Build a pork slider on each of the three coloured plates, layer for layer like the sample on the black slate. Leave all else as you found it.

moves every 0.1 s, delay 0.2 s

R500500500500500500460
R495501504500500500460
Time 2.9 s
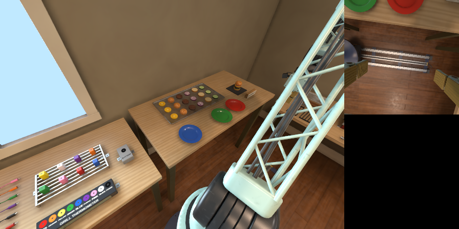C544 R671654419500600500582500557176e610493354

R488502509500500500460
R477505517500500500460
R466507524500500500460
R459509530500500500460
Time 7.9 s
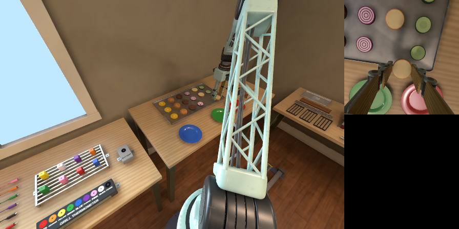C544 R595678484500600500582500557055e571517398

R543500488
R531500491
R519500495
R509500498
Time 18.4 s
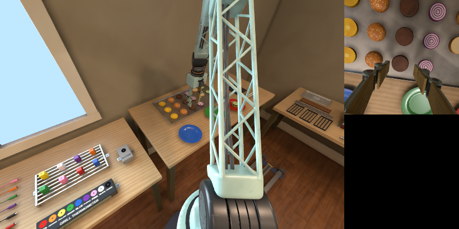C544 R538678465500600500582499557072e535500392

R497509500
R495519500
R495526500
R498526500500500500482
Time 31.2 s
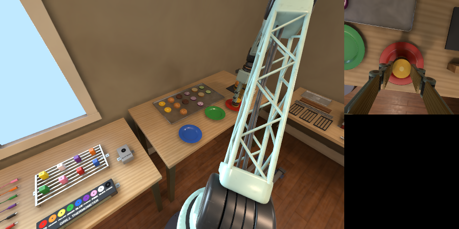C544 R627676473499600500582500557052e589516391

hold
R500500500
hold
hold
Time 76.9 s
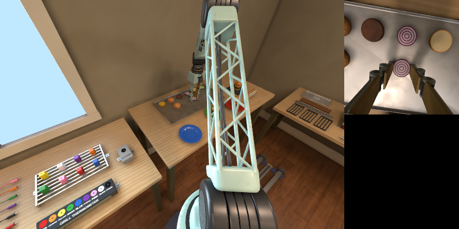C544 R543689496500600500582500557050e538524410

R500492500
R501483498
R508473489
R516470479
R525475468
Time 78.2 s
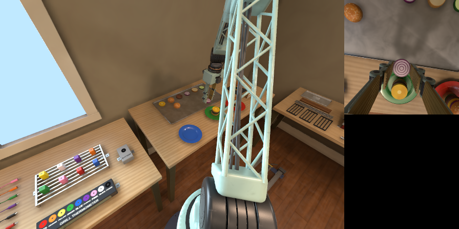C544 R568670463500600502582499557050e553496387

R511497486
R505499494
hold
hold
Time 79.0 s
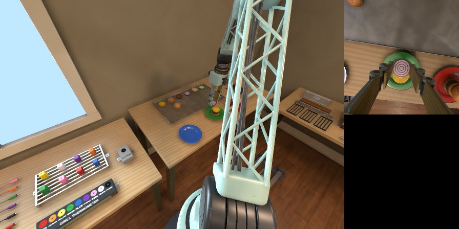C544 R574669456500600500582500557050e557493383

R514512482
R509515488
R504514495500500500514
R501510499
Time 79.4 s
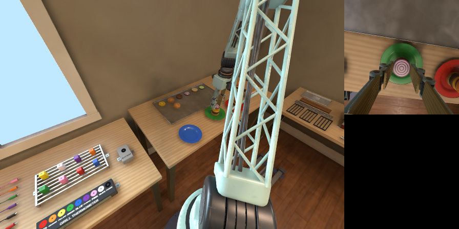C544 R579673449500600500582500557050e561493382

hold
hold
hold
hold
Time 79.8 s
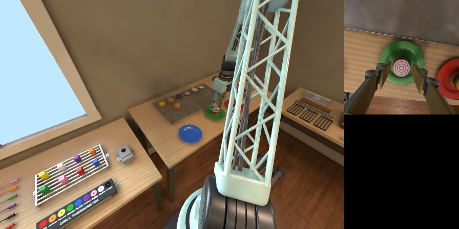C544 R580676448500600500582500557064e562494383

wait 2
R498493501
R494485502500500500507
R480483506
R465488510
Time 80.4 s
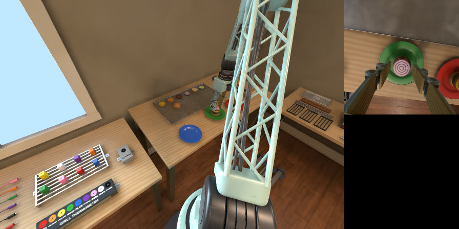C544 R578673449500600500582500557066e560493382

R453497514
R450503515
R449507516
R449507516
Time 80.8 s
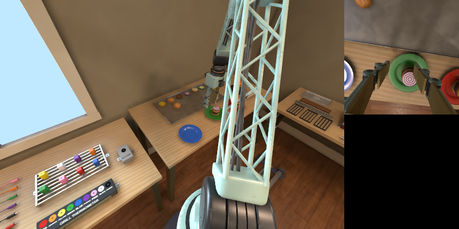C544 R561671454501600500582499557071e549492384

R449506515
R450507515
R450507515
R449506515
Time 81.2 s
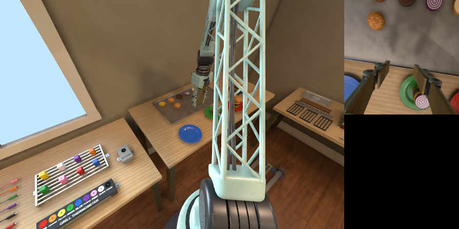C544 R540673461501600500582499557071e536496389

R449507515
R451507514
R456506513
R463504511
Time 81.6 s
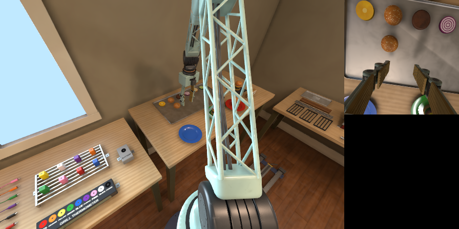C544 R520676467501600500582499557071e523500393

R473504509
R483503505
R492501502
hold
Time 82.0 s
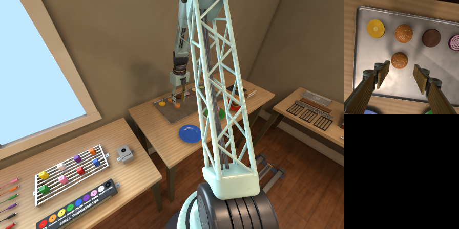C544 R507678471501600500582499557071e515504395

hold
hold
R498509501
R495519502
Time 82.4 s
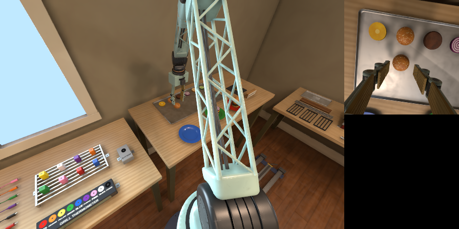C544 R507678471500600500582500557071e515503395

R496526502
R498525500500500500484
R500516500
R500508500
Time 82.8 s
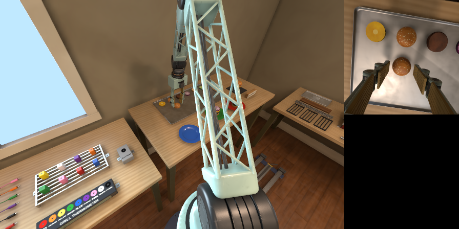C544 R505687471500600500582500557071e514509399

hold
hold
hold
R500500500
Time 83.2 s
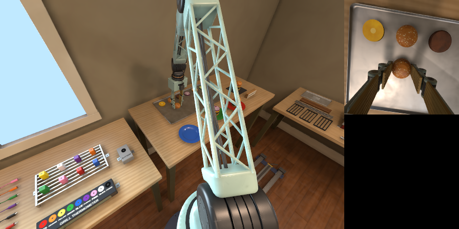C544 R505689471500600500582500557055e514510400

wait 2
R500491500
R503481499
R516472496
R532471492
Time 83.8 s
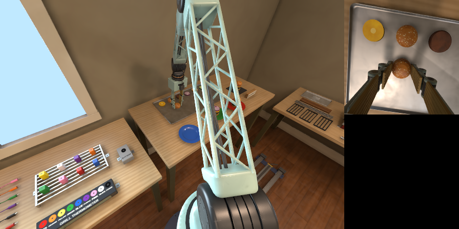C544 R505686471500600500582500557055e515508398

R546476490
R552484487
R555490487
R555491486
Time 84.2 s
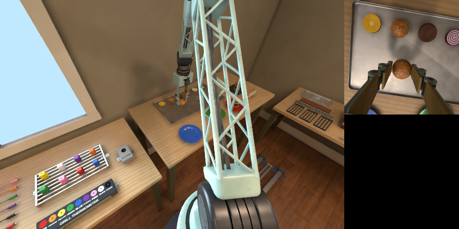C544 R520676468500600501582500557055e525499392

R555490487
R555491487
R555490487
R555489486
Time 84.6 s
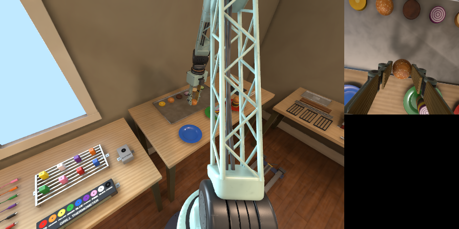C544 R542672462499600501582501557055e540495387

R549492488
R542493490
R530495493
R520496495
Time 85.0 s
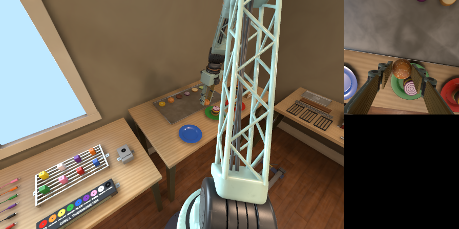C544 R564668457498600501582501557055e552491382

R509499498
hold
hold
hold
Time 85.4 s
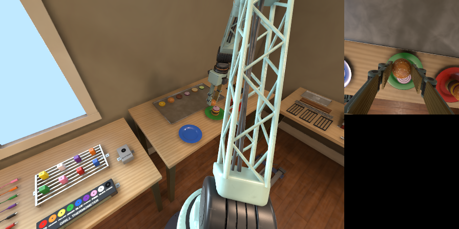C544 R571667455499600500582501557055e555491381

hold
R507501494
R515503489
R521507485
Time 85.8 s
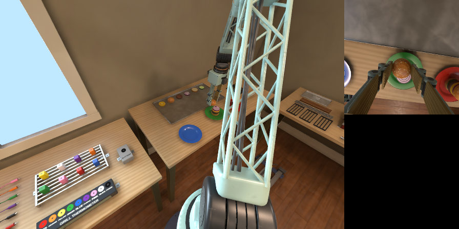C544 R571667455500600500582500557055e555491381

R520512487
R513515490
R506514496500500499515
R501509500
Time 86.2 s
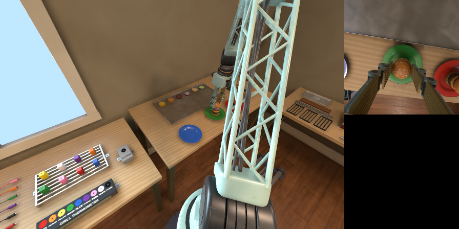C544 R579670449499600500582500557055e561492381

R500505500
hold
hold
hold
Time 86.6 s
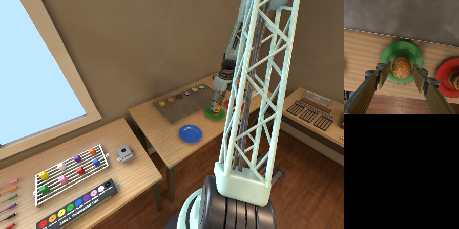C544 R580674449500600500582500557070e561493382

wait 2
R500491500
R499481501
R496470508
R493468519
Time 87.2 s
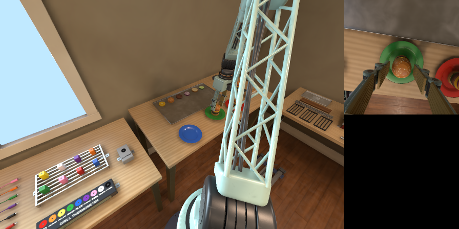C544 R579672448500600500582499557070e560491380

R487481534
R483498544
R480511551
R480513551
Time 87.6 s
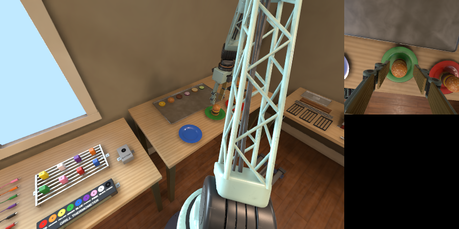C544 R576661458500600500582499557070e556492382

R480513551
R480514551
R480514551
R480513551502500501500
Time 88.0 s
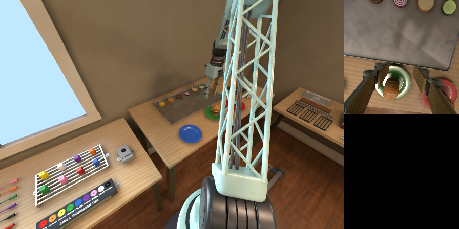C544 R568666479501600498582500557070e551505395

R480513552
R480514552
R480514551
R480514550
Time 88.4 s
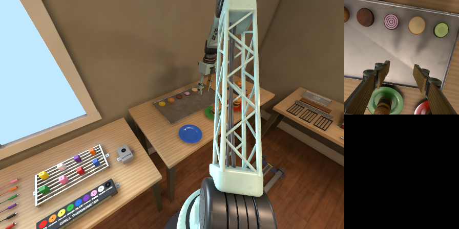C544 R560671500500600498582501557070e547522407

R482512545
R484510539
R489508528
R492506519
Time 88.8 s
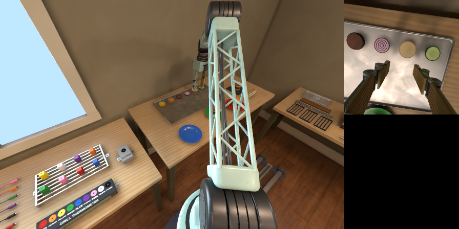C544 R553676519500600498582501557070e543540417

R497504509
R499501503
R500501500
hold
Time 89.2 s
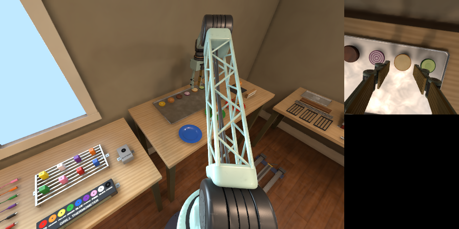C544 R550678526500600499582501557070e542544419

R500502501
R499509503
R498517505
R498525504
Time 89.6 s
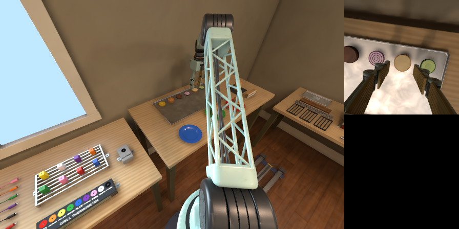C544 R550678526500600500582500557070e542545420

R500524502500500500485
R500516501
R500508500
hold
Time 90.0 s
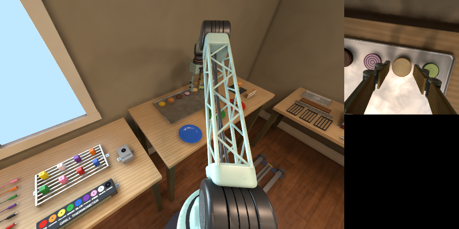C544 R549687527500600499582501557070e542552422

hold
hold
hold
hold
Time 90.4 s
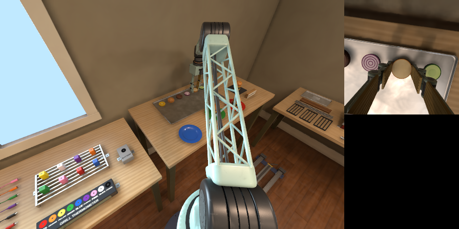C544 R549688527500600500582500557055e541551422

R500491500
R499482497
R496475483
R493478467
R491484454
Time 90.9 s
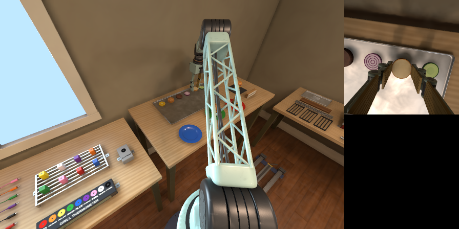C544 R549682525500600500582500557055e541545419

R489492448
R488499446
R488500446
R488500446
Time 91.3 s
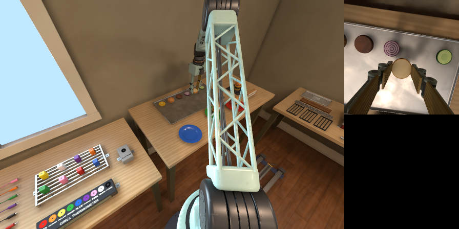C544 R544678505500600502582499557055e539523409

R488500445
R488500446
R489500445
R489500446
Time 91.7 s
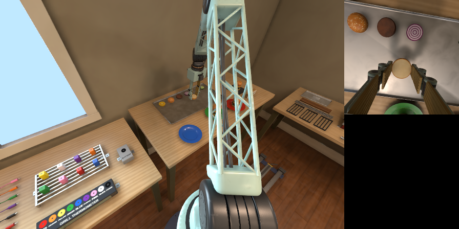C544 R539678482500600502582499557055e536508399

R489500446
R488500446
R488500446
R488500446
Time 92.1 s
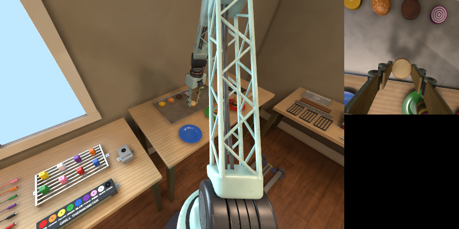C544 R535678460500600502582499557055e533497390

R488500446
R488501446
R489500447
R489500446
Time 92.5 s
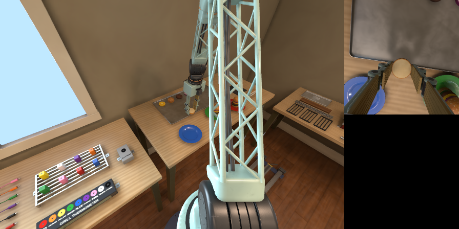C544 R530678438500600502582499557055e530489382

R489500448
R489500452498500500500
R491500460
R494501470
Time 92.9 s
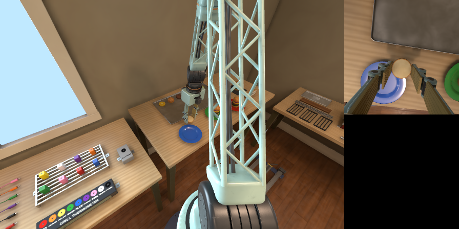C544 R525678416500600502582499557055e526482375

R496501481
R498500492
R499500498
hold
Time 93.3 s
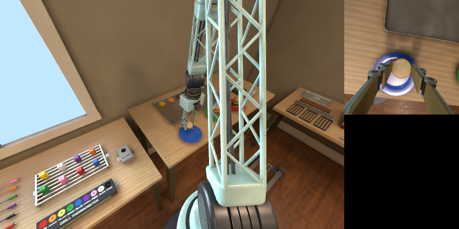C544 R523678407500600501582499557055e525480372

hold
hold
R503501492
R506504483
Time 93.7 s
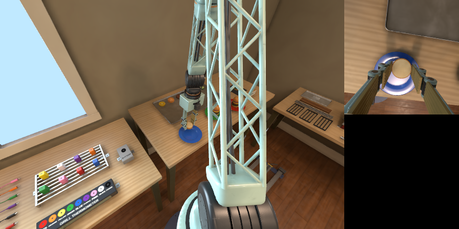C544 R523678407500600500582500557055e525481373

R507510477
R507516479
R504521486
R502520494499500500511
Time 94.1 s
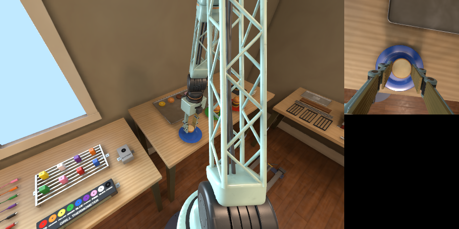C544 R526682399500600501582500557055e526482374

R500514499
hold
R500500499
hold
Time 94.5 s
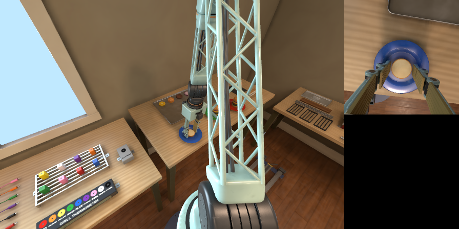C544 R526688398500600500582500557066e527487380

R500501500
hold
hold
hold
R500489501
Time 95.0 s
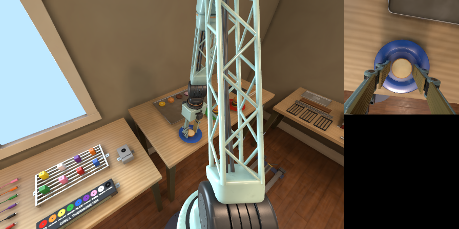C544 R526688398500600500582500557066e527487380

R501479504500500500497
R506473519
R511477536
R515487550
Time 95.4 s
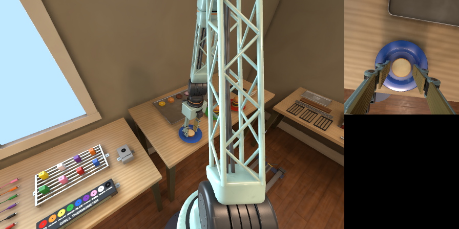C544 R526682399500600500582500557064e527481374

R516495555
R516501558
R517501558
R517500557
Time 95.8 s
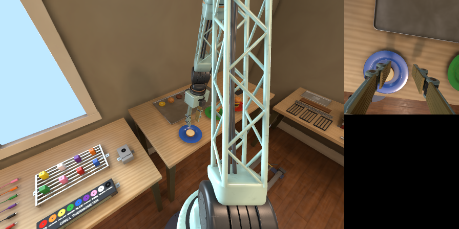C544 R532677419499600499582501557063e533484377

R517501558
R517501558
R517501558
R516501558
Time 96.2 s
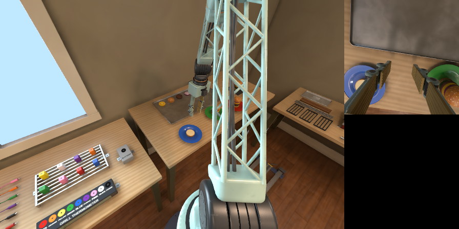C544 R539677443499600498582502557063e537493386

R516502557
R517502557
R517501558
R517501558
